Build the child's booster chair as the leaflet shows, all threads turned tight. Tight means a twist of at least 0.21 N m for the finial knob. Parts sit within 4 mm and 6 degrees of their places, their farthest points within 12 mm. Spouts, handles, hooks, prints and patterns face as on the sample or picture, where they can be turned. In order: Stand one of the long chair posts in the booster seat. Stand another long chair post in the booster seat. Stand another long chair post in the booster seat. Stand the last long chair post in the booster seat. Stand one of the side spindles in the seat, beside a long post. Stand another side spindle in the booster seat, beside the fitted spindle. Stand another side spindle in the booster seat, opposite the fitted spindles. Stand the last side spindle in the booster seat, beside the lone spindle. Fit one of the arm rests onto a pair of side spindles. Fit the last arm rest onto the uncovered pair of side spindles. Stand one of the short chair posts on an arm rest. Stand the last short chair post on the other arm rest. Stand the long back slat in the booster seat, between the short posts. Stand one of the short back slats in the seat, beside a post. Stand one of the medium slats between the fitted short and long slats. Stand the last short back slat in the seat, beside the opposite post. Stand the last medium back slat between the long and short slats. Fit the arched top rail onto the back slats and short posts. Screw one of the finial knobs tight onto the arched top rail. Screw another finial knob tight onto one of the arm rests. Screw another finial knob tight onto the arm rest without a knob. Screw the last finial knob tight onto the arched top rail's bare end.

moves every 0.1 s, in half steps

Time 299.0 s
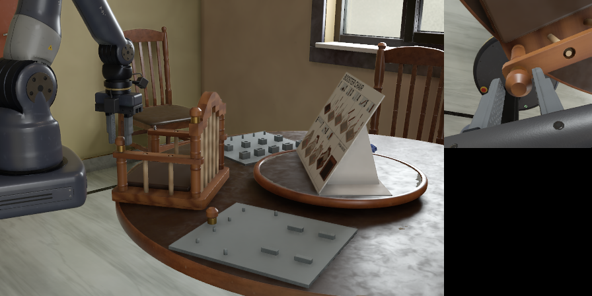C516 R438597598500600499593500464035e417464565

R501500498
hold
hold
hold
R501498498500452500500
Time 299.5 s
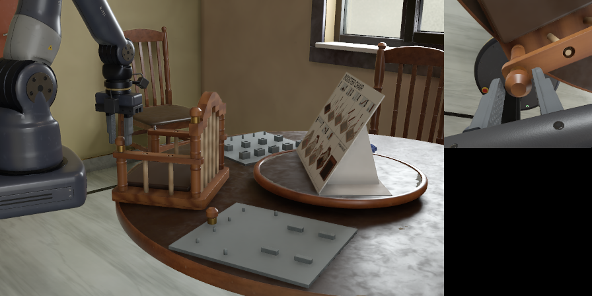C516 R439597598500600499593500464035e417464565

R501498498500406500500
R499500497500390500500
R499500497500390500500
R500500500500390500500
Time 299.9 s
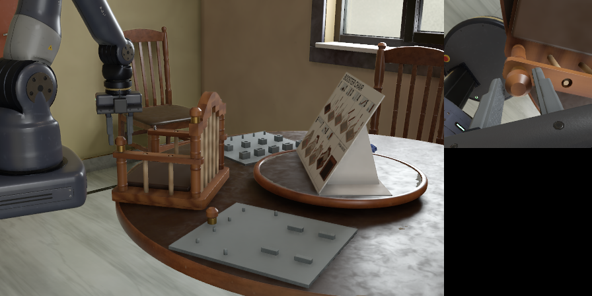C516 R439597597500600499593501538035e417464565

R500500500500388500500
R501500498500388500500
R499498497500390500500
R499498497499390502500
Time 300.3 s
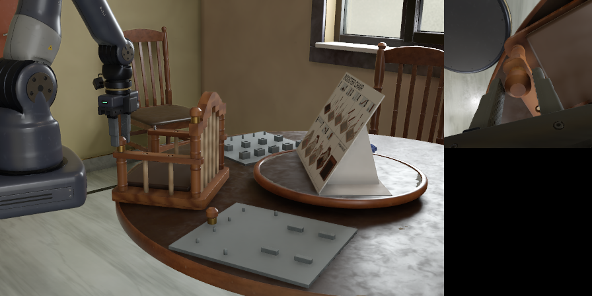C516 R439597598500600499534501594035e417464565

R501500498499388502500
R501500498502388501500
R500498500502390501500
R499498497500390500500
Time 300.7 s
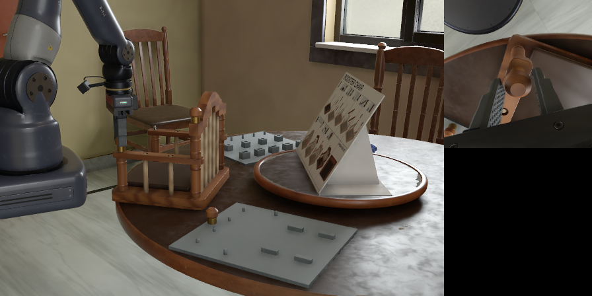C516 R439597598499600499453500588035e417464565

R501500498500390500500
R501500498500390500500
R500500500500388500500
R498500499500388500500
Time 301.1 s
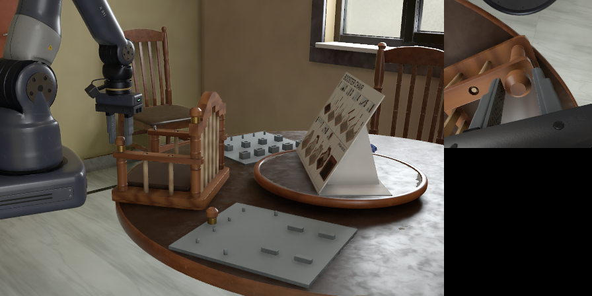C516 R439597598500600499403500525035e417464565

R499498497500390500500
R501498498500388500500
R501500498500388500500
R501500498500390500500
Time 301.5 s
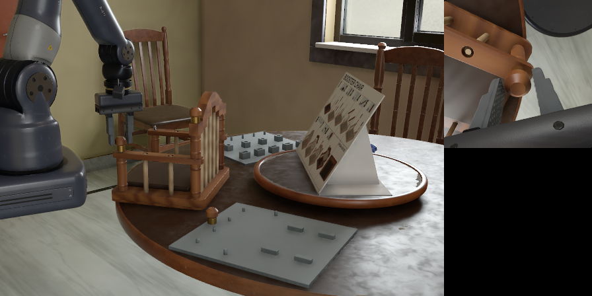C516 R439597598500600499417499444035e417464565

R499500497500390500500
R499498497500388500500
R500498500500390500500
R500500500500390500500
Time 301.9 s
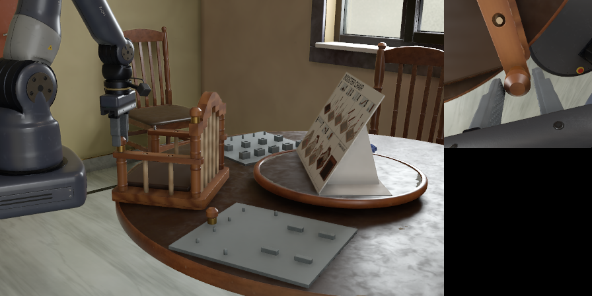C516 R439597598500600499485499401035e417464565

R501500498500390500500
R501500498500388500500
R501498498500396500500
R499498497500436500500
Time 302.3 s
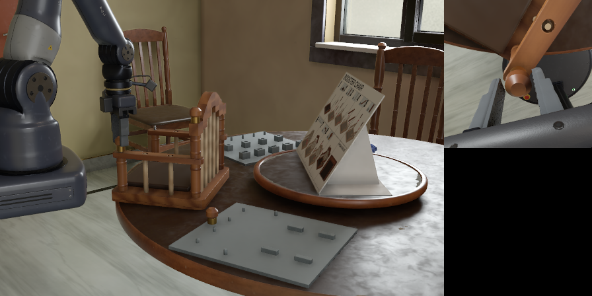C516 R439597598500600499562499422035e417464565

R499500497502478501500
hold
R500500500500500500465
hold
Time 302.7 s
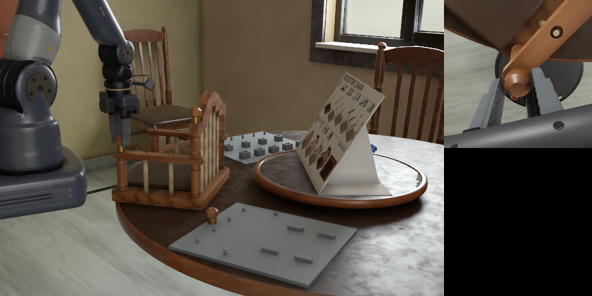C516 R439597597500600500570500428034e417464565

hold
hold
hold
hold
R501498498500548500500
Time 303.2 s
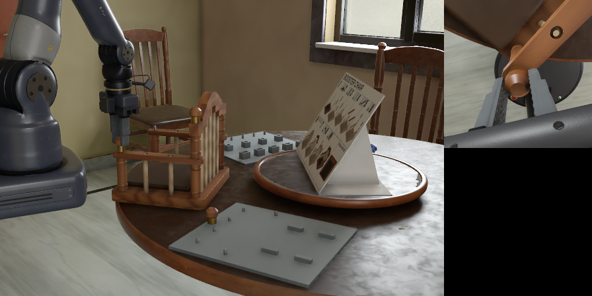C516 R439597597500600499570500428027e417464565

R501498498500594500500
R500498500500608500500
R500498500500610500500
R501498498500610500500
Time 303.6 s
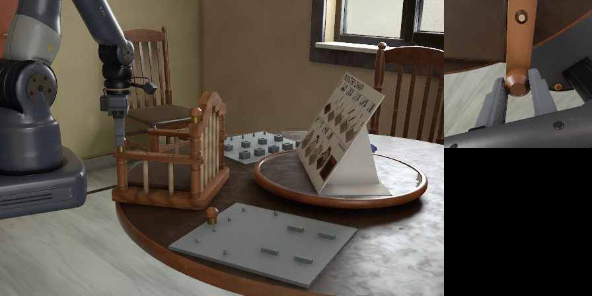C516 R439597598500600499501499400027e417464565

R501498498500610500500
R501498498500610500500
R499498497500612500500
R499498497500612500500
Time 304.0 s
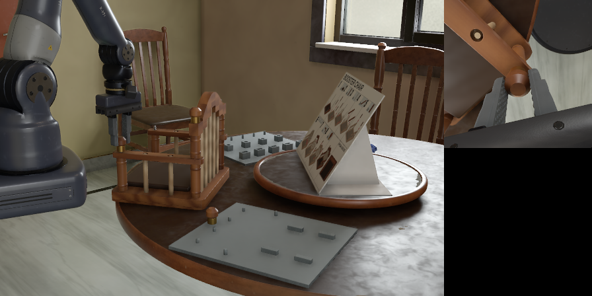C516 R439597598500600499426499432027e417464565

R499498497500610500500
R499498497500612500500
R499498497500610500500
R499498497500612500500
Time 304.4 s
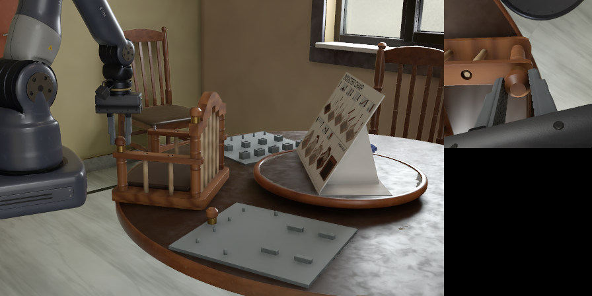C516 R439597598500600499400500508027e417464565

R499498497500612500500
R499498497500610500500
R499498497500612500500
R499498497500612500500
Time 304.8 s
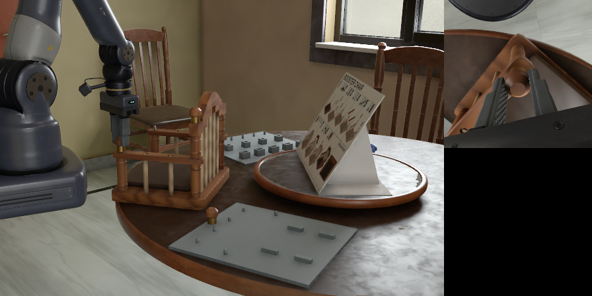C516 R439597598500600500440500580027e417464565

R499498497500610500500
R499498497500610500500
R498498499500610500500
R498498499500612500500
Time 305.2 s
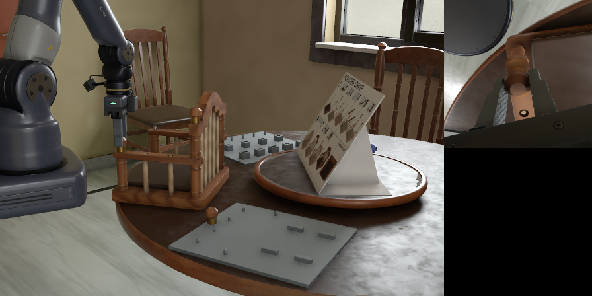C516 R439597597500600500518500598027e417464565

R498498499500612500500
R498498499500612500500
R498498499500612500500
R498498499500612500500
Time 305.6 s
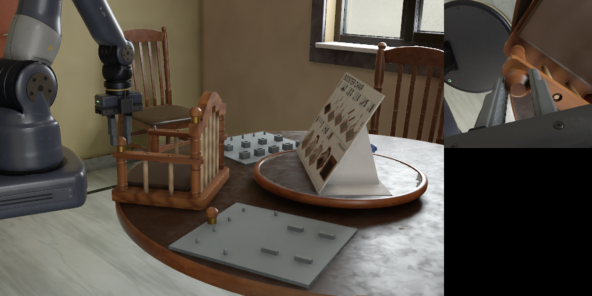C516 R439597597500600500585500552027e417464565

R498498499499610502500
R498498499500610500500
R498498499500602500510
R500498500499564502508
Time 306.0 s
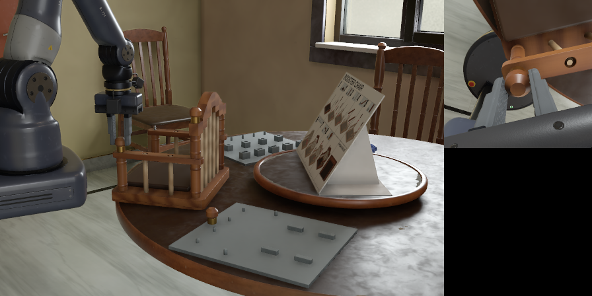C516 R439597597500600499597500474032e417464565

R500500500500524500500
R501500498
hold
hold
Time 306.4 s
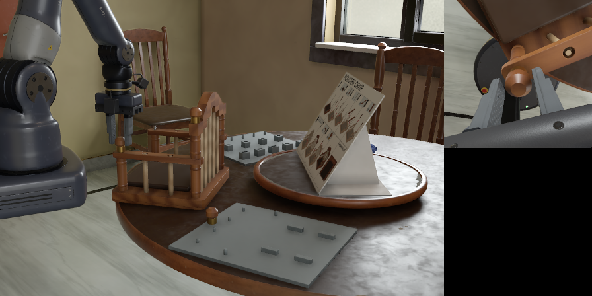C516 R439597598500600499593500464035e417464565

hold
R501500498500454500500
R501500498500406500500
R498500499500390500500
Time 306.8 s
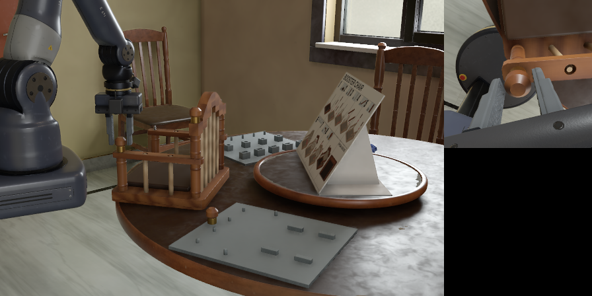C516 R439597598500600499600500508035e417464565

R498498499500388500500
R501498498500390500500
R501500498499388502500
R501500498499390502500
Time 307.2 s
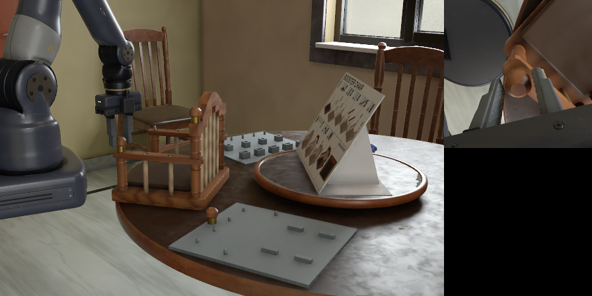C516 R439597598500600499561501579035e417464565

R501500498502388501500
R499498497502390501500
R499498497500388500500
R500500500500388500500
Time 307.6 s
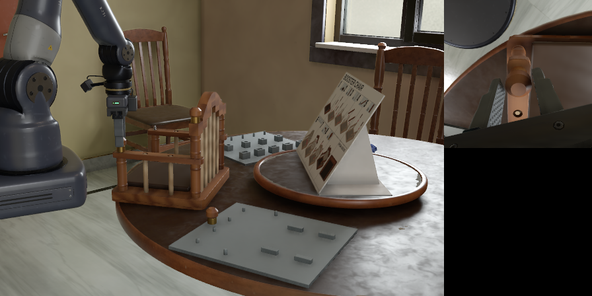C516 R439597597500600499483501598035e417464565

R500500500500390500500
R501500498500390500500
R499498497500388500500
R499498497500388500500
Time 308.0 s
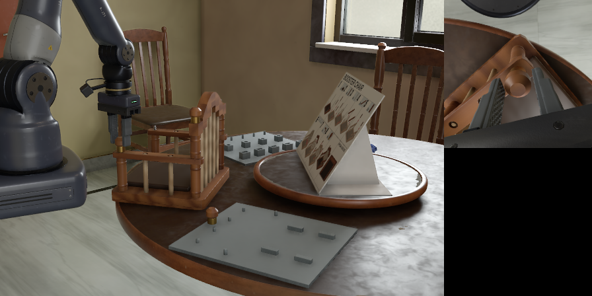C516 R439597597500600499415500553035e417464565

R501500498500388500500
R501500498500390500500
R500500500500390500500
R498498499500390500500
